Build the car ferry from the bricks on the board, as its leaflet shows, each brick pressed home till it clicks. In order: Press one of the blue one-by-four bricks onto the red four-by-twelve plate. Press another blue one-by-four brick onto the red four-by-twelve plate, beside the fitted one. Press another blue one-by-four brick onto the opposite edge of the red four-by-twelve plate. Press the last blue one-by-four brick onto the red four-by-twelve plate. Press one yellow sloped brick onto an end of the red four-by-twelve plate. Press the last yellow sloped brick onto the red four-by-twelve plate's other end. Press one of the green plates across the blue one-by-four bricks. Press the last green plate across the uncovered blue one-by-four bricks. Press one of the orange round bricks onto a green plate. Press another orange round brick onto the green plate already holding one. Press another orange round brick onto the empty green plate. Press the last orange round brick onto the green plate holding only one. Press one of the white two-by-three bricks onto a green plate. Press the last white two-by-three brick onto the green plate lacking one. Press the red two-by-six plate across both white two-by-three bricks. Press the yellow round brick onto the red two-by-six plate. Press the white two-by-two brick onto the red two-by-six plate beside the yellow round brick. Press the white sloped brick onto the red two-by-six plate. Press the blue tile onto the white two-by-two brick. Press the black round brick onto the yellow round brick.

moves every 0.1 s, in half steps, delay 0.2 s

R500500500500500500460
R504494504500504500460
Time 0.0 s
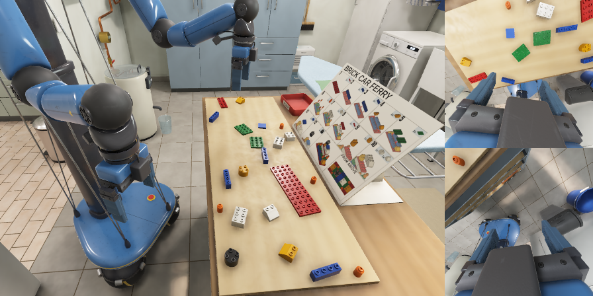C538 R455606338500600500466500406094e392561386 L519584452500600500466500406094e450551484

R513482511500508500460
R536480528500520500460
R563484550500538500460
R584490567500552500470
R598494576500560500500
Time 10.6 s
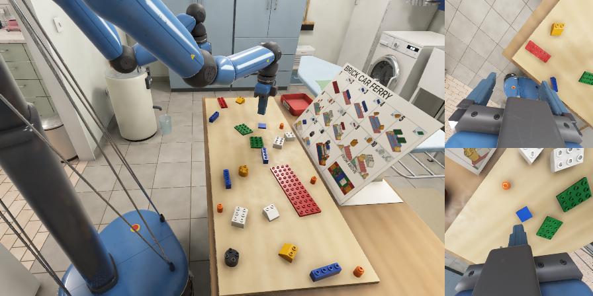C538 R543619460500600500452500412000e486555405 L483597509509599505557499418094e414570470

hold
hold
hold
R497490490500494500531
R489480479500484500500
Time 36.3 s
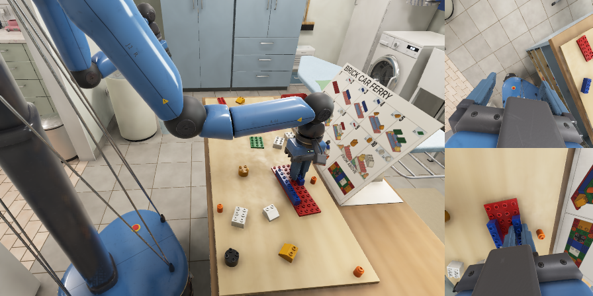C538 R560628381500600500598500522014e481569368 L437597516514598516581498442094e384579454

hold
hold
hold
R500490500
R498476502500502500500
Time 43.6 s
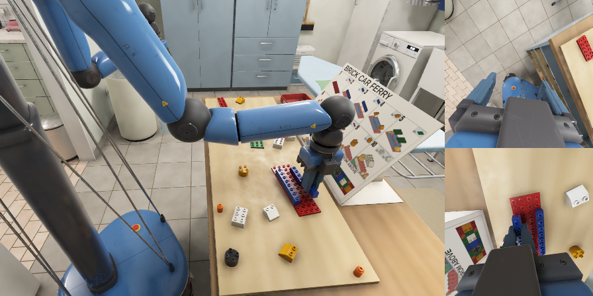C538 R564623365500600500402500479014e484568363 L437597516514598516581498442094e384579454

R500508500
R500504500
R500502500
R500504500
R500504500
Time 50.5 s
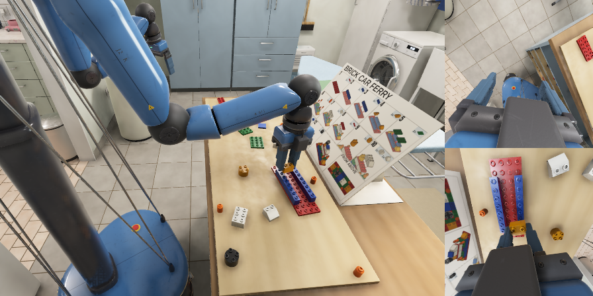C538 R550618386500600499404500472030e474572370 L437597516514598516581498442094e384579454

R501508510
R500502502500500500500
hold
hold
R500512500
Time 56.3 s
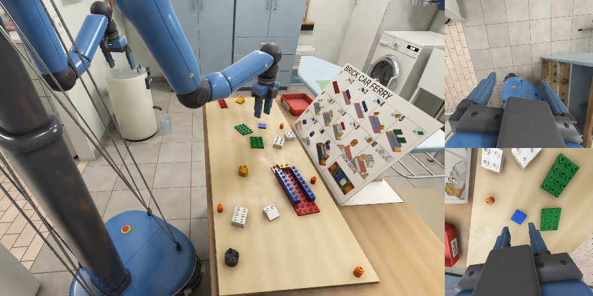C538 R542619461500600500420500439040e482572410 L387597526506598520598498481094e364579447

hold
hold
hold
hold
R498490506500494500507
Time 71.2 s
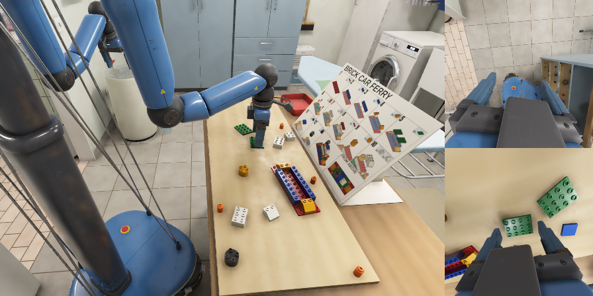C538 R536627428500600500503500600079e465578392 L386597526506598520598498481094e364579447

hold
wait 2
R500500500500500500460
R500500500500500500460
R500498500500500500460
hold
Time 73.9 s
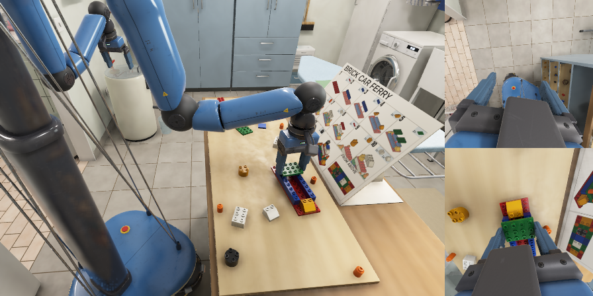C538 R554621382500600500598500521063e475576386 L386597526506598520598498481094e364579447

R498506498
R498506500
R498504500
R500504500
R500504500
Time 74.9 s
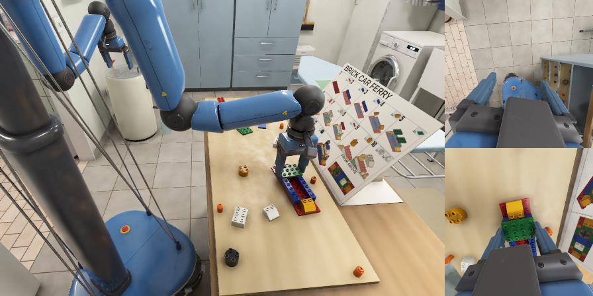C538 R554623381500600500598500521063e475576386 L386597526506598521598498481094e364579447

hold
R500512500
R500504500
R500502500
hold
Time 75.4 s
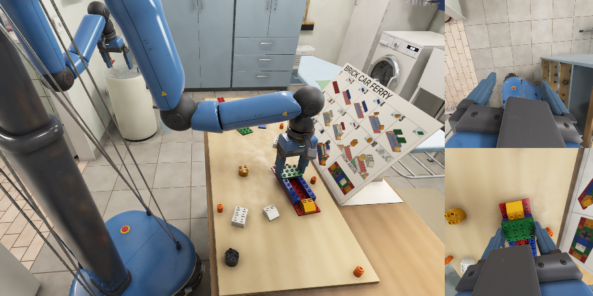C538 R554624381500600500598500521063e475577386 L386597526506598520598498481094e364579447

hold
R498502500500500500510
hold
hold
hold
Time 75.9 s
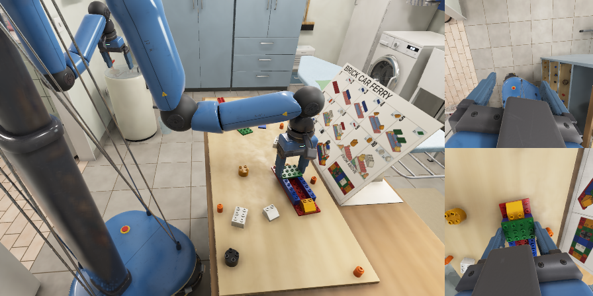C538 R554624381500600500598500521063e475577386 L386597526506598520598498482094e364579447

hold
hold
R500496500
R500488502
R498480506500504500500
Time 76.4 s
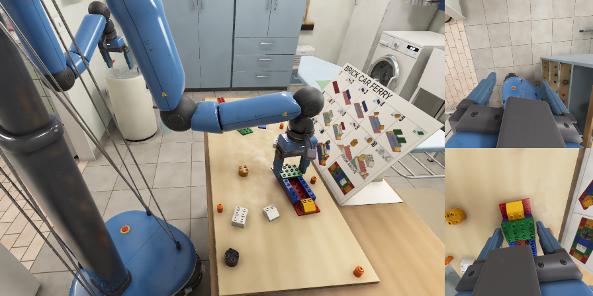C538 R554624381500600500598500521073e475577386 L386597526506598520598498481094e364579447

R488478527500516500500
R477480555500530500500
R461488586500544500500
R451496607500558500500
R447500617500564500500
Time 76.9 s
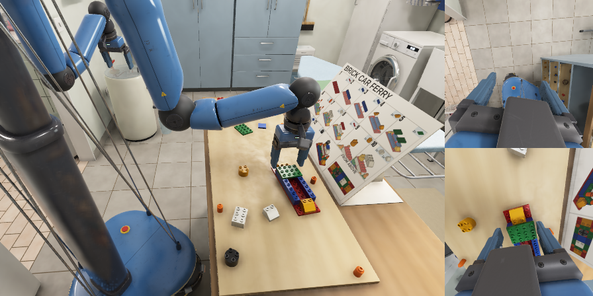C538 R550619390500600500600500504073e471577388 L386597526506598521598498482094e364579447

R445500619502564502500
R445500621502566502500
R447500621502566500500
R449502619502564500500
R451502613502562500500
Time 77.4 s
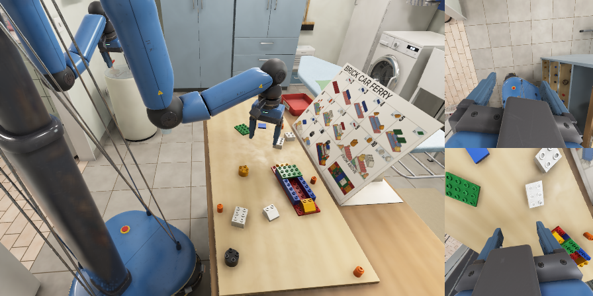C538 R537619420500600499587500451073e465578391 L386597526506598521598498482094e364579447

R458506594502552500500
R470514568502536502500
R486518537502520502500
R495516514
R498510500
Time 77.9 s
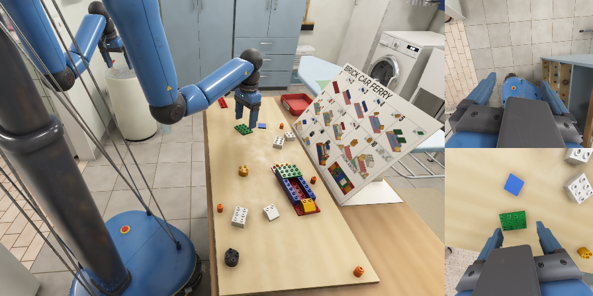C538 R525621447500600499552499415073e466578396 L386597526506598520598498481094e364579447

hold
hold
hold
R502518500500500500506
R504534500
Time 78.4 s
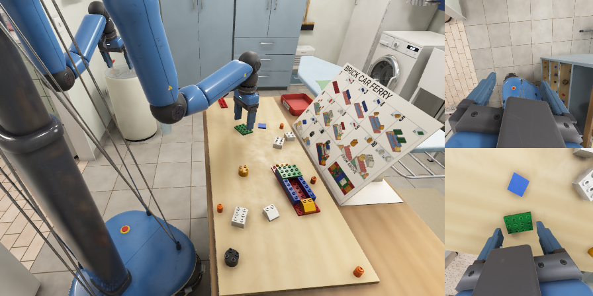C538 R524623449500600500549500413073e466578397 L386597526506598521598498481094e364579447

R502534500
R500524500
R500512500
hold
hold
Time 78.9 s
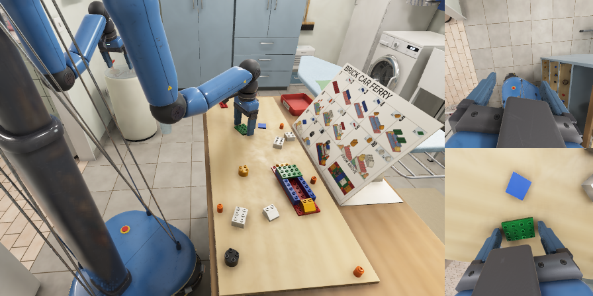C538 R525630449499600500549500413079e466578396 L386597526506598520598498481094e364579447

hold
hold
R500500500500500498460
R500500500500500498460
R498498500500500500460
hold
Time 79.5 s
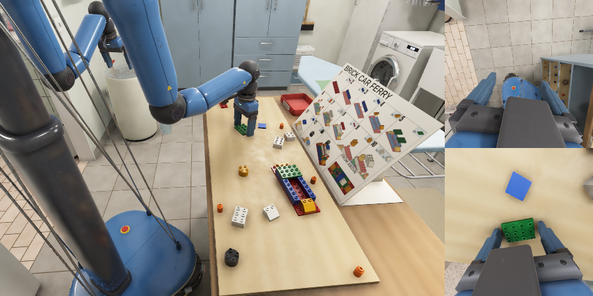C538 R525631449500600500549500413079e465578396 L386597526506598520598498481094e364579447

R500500500
R500500498500500500460
R500500498500500500490
R500500500500500500490
R502494496500504500490
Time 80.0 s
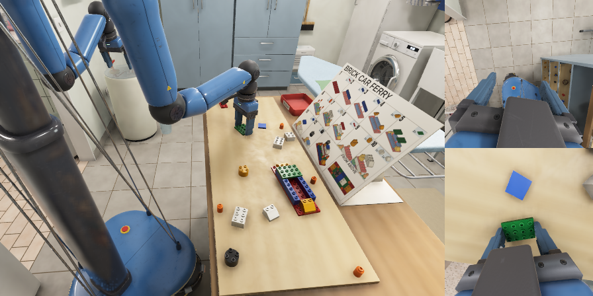C538 R525630449500600500549500413063e465578396 L386597526506598520598498481094e364579447

R507480486500510500500
R516462461500524500500
R528442430500542500500
R538442402500558500500
R543458386500570502500
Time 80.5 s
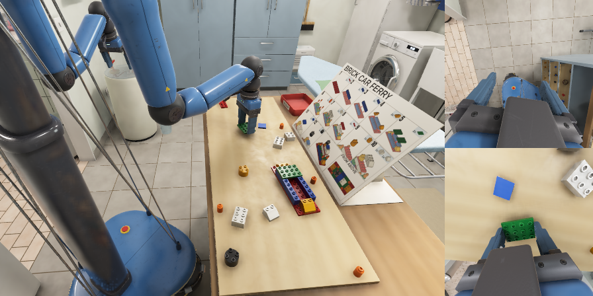C538 R529622440500600500532500405063e465578394 L386597526506598520598498481094e364579447

R545476383498574502500
R547490381498574500500
R549498381498574500500
R549500381498574500500
R549502379498574500500
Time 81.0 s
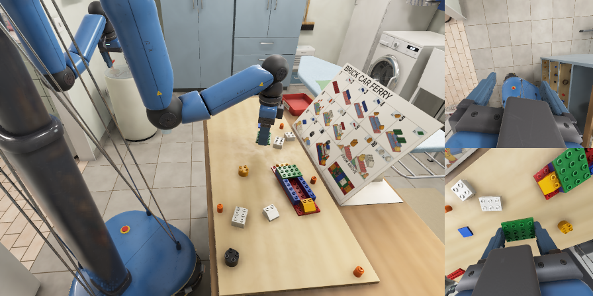C538 R541616408499600501464501407063e466578390 L386597526506598520598498481094e364579447

R547502379498576500500
R547500381496574500500
R547500381496574500500
R542504394498564500500
R533510418498550498500
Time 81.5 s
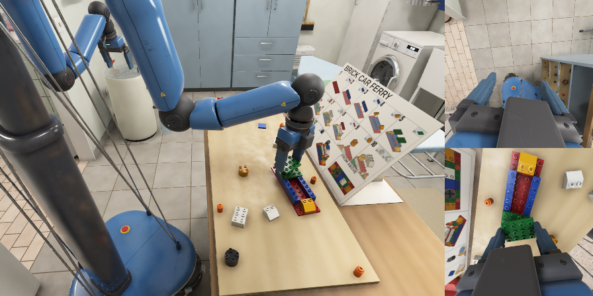C538 R552616378499600501415500447063e474577386 L386597526506598520598498481094e364579447

R521516449498532498500
R509518479500514500500
R502512494500504500500
hold
R500502500
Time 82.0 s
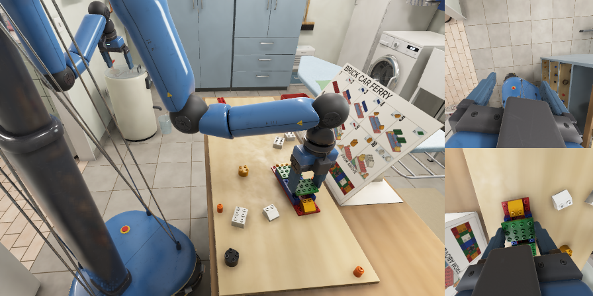C538 R558620362500600501402500478063e482575381 L386597526506598521598498481094e364579447

hold
hold
R500504500
R498510502
R498508502
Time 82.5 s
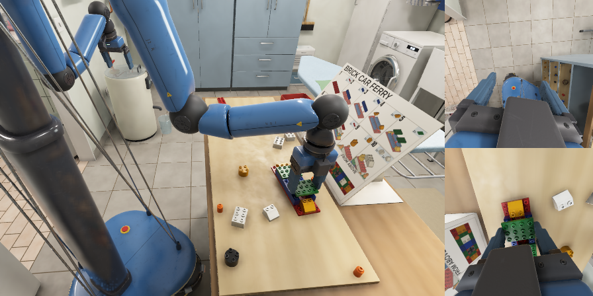C538 R558620362500600500402500479063e482575381 L386597526506598521598498481094e364579447

R498504500
R500504500
R500506500
R500504500
R500504500
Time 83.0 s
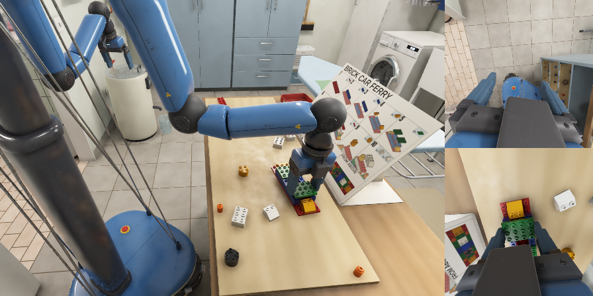C538 R558622362500600500402500479063e481575381 L386597526506598520598498481094e364579447

R500504500
R500504500
R498508500
R498512500
R498516500
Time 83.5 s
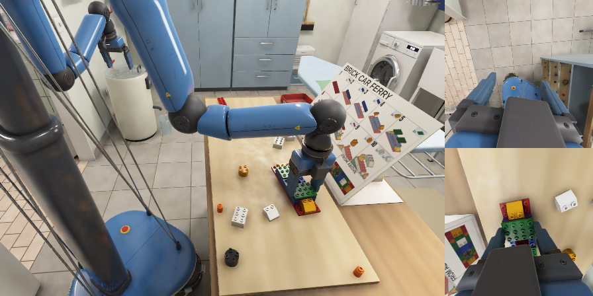C538 R558623362500600500402500479063e481575381 L386597526506598520598498481094e364579447

R498520500
R498522500
R498520500
R498512500
R498504500
hold
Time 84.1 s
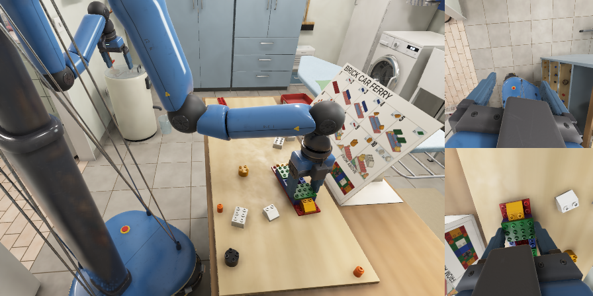C538 R558624362500600500402500479063e481575381 L386597526506598520598498482094e364579447

R498502500
hold
hold
hold
R500502500500500500510
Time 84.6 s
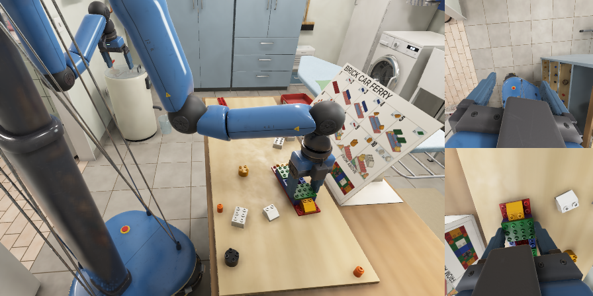C538 R558624362500600500402500479063e481575381 L386597526506598520598498481094e364579447

hold
hold
hold
hold
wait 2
R500490500
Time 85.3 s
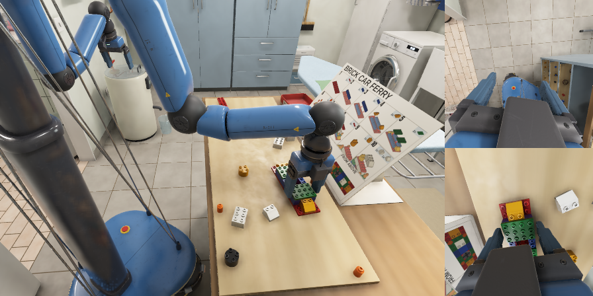C538 R558624362500600500402500479073e481575381 L386597526506598520598498481094e364579447

R502480502
R517476519500502500500
R536480538500504500500
R553494553500506502500
R560510562500506502500
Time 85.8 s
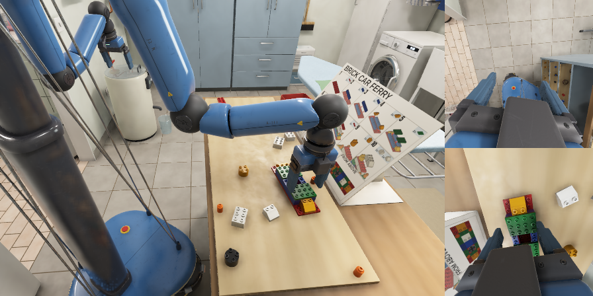C538 R561620365501600500402501480073e482574381 L386597526506598521598498482094e364579447

R549516551500504500500
R528516530
R511510513
hold
hold
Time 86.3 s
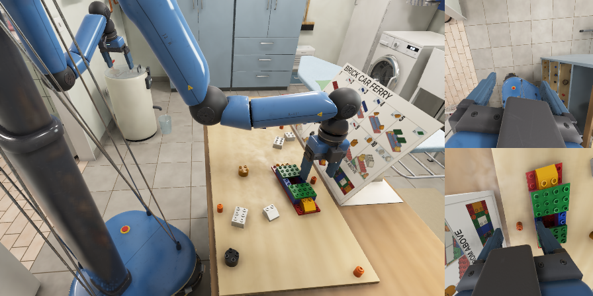C538 R573623377499600500401499483073e493570384 L387597526506598520598498481094e364579447

hold
R500504500500502498460
R500504500500502498460
R500504500500500500460
hold
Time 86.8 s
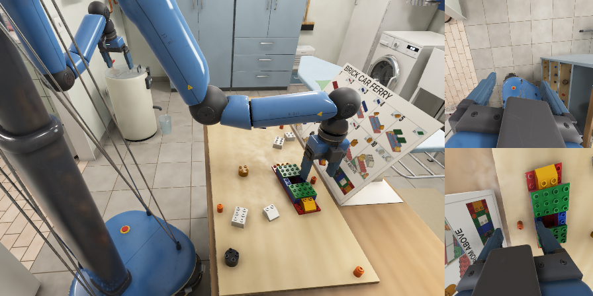C538 R573623377500600500401500484073e494570384 L386597526506598520598498481094e364579447

hold
R500504498500500498474
hold
hold
hold
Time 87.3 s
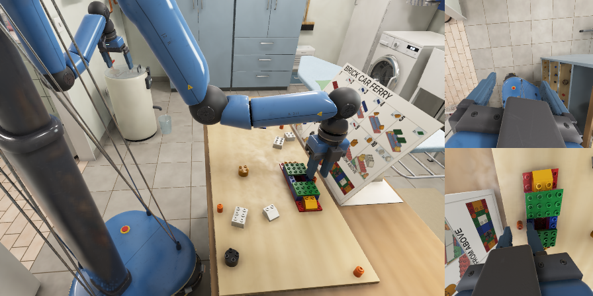C538 R573623378500600500401500484033e494570384 L386597526506598520598498482094e364579447

R498512500
R496522502500498500500
R496534502
R496546502500498500500
R496550500
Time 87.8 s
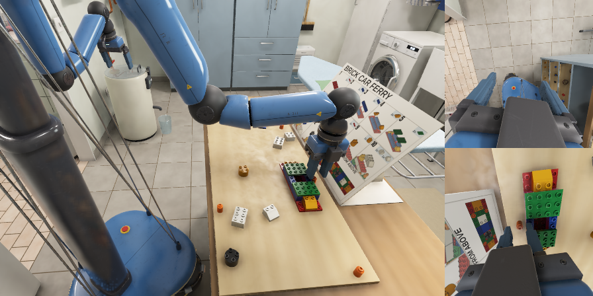C538 R573623378500600500401500483031e494570384 L386597526506598521598498481094e364579447

hold
hold
hold
R510508499500500502500
hold
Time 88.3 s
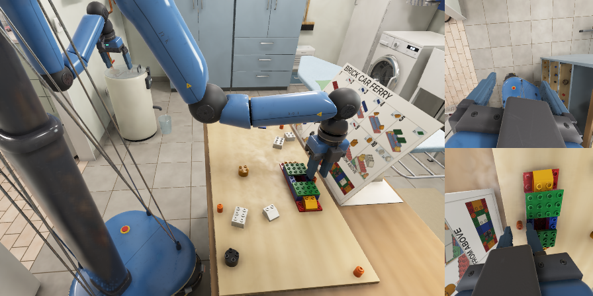C538 R573623378499600501402500483031e495569384 L385597526506598520598498481094e364579447

hold
hold
hold
hold
hold
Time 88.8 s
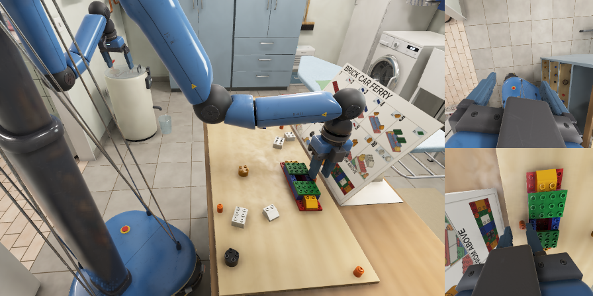C538 R574623378498600501402498483031e496569384 L386597526506598520598498482094e364579447

R500508500
R502502500500500500500
hold
hold
hold
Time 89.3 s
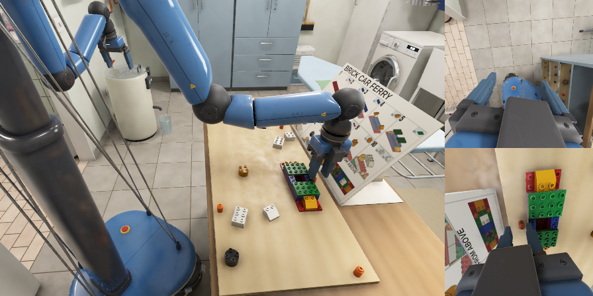C538 R574623378498600501402498483031e496569384 L386597526506598520598498481094e364579447

R500500500500500500500
hold
hold
hold
R500500500500500500506
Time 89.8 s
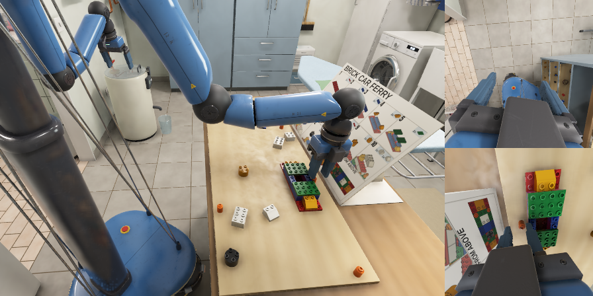C538 R574623378498600501402498483031e496569384 L386597526506598520598498481094e364579447

hold
hold
hold
hold
R496506500498500496500
R488516499
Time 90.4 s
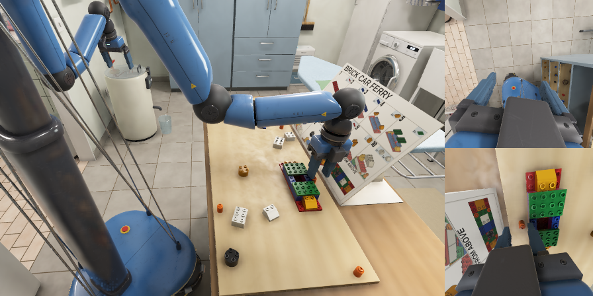C538 R574623378498600501402498483037e496569384 L386597526506598520598498481094e364579447

R486512499
R488500499500500500500
R496494500
hold
hold
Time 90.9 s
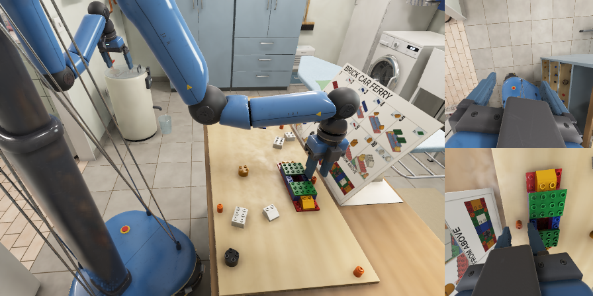C538 R572623378500600500401500483037e493570384 L386597526506598520598498482094e364579447

hold
hold
R500498500500498500494
R500494500500494500500
R500488500500484500500
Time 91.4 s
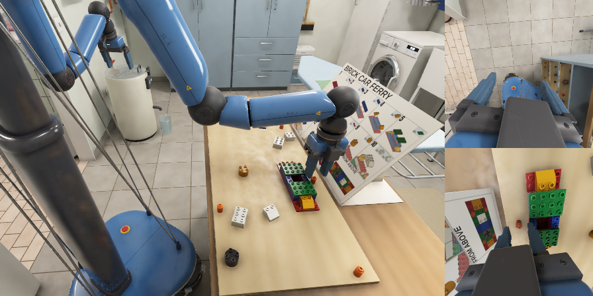C538 R572622378500600500401500483037e493571384 L386597526506598520598498481094e364579447

R500490500500464500500
R500494500500444500500
R500498500500430500500
R500500500500422500500
R500500500500420500500
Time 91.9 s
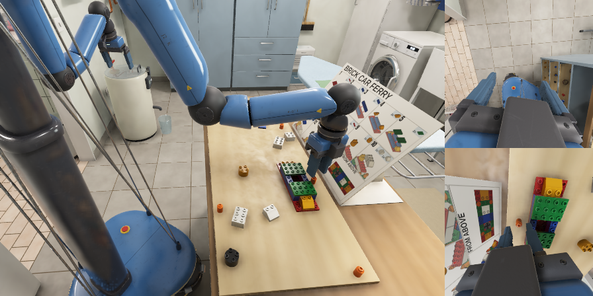C538 R572620378500600500410500457031e493571384 L386597526506598520598498481094e364579447

R500500498500420500500
R500500498500422500500
R500500500500426500500
R498502500500438500500
R498508500500456500500
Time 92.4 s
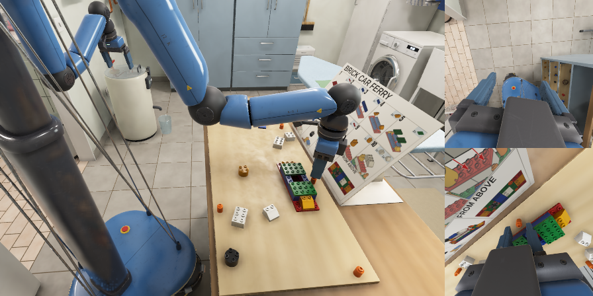C538 R572620378500600500465500406031e493570384 L386597526506598520598498481094e364579447

R500512500500476500500
R500516500
R500524500
R500532500500500500500
R500528500
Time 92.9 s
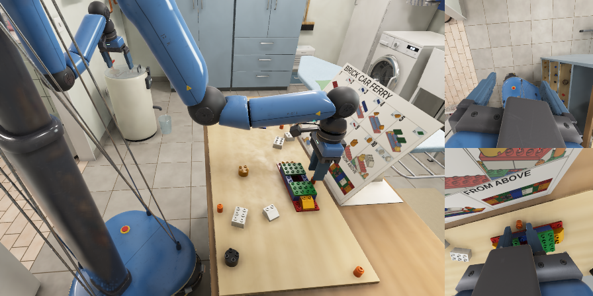C538 R572623378500600500500500400031e493571384 L386597526506598520598498481094e364579447

R500518500
R500508500
hold
R498500500
hold
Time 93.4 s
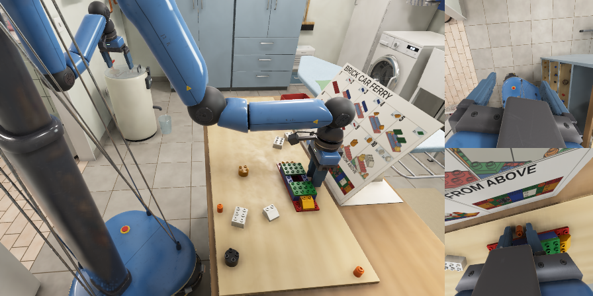C538 R572629378500600500500500400031e493571384 L386597526506598520598498481094e364579447

R500500500500500500469
hold
hold
hold
hold
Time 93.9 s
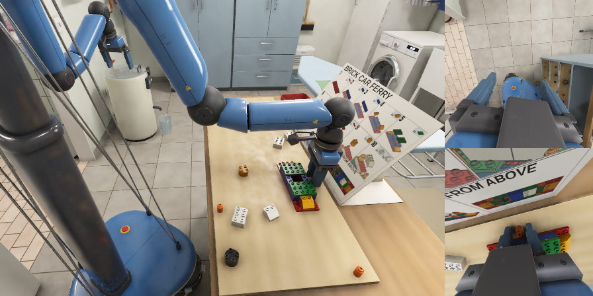C538 R572629378500600500500500400026e492571384 L386597526506598520598498481094e364579447

hold
R500496500
R500486500
R500472500
R496454502500494500500
